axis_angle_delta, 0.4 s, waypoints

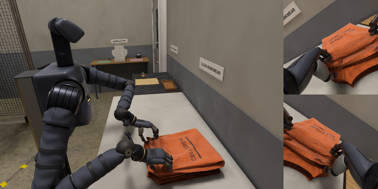R 420 -255 905, 26 16 -95, 97 -2 26, 51, tips 15 15 125, 20 82 124, 5 80 124, -13 78 122, -28 80 110. L 425 -51 906, 25 -17 -95, -97 3 -26, 50, tips 15 -15 124, 20 -82 124, 4 -79 125, -13 -75 122, -28 -79 109. Base. Camera 241 -870 1499, 17 92 -36, 98 -20 -5

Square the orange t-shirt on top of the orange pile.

right position: -0.7 0.0 0.2; rotation: 0.02 1.00 0.03 10.4; gripper: 4.2; thumb: 0.0 1.0 -0.1; index: 0.2 -0.3 0.1; middle: 0.0 -0.2 0.1; ring: 0.0 -0.2 0.0; little: 0.0 -0.2 0.0
left position: -0.8 0.0 0.1; rotation: 0.02 1.00 0.00 10.3; gripper: 4.7; thumb: 0.0 -0.1 0.0; index: 0.0 0.4 0.1; middle: 0.0 0.1 0.0; ring: 0.0 -0.3 0.0; little: 0.0 0.1 0.0
base: 0.0 0.0 0.0
